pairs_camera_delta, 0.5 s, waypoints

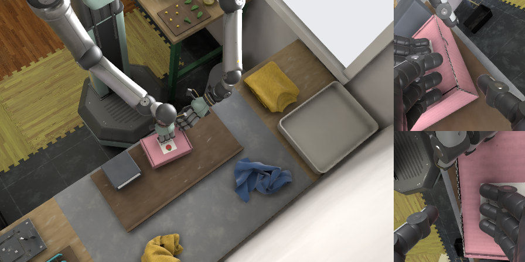R -148 -7 1490, -17 22 96, 44 89 -13, 46, tips 0 -33 145, 23 30 147, 0 30 147, -23 30 147. L -77 -43 1527, -80 55 22, -11 -51 86, 39, tips 0 29 145, 23 -27 147, 0 -27 147, -23 -27 147. Base. Camera 1484, 11 -34 -93

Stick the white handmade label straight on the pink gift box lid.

R: position x=-9 y=+4 z=+2 rotation rx=+1.0 ry=-0.6 rz=+0.3 grip=+1 thumb thumb_x=+0 thumb_y=+0 thumb_z=-1 index index_x=+0 index_y=+0 index_z=-1 middle middle_x=+0 middle_y=+0 middle_z=+0 ring ring_x=+0 ring_y=+1 ring_z=+0 | L: position x=+0 y=-1 z=+8 rotation rx=+1.7 ry=-0.1 rz=-0.1 grip=-1 thumb thumb_x=+0 thumb_y=-1 thumb_z=-1 index index_x=+0 index_y=+0 index_z=+0 middle middle_x=+0 middle_y=+0 middle_z=+0 ring ring_x=+0 ring_y=+17 ring_z=-5
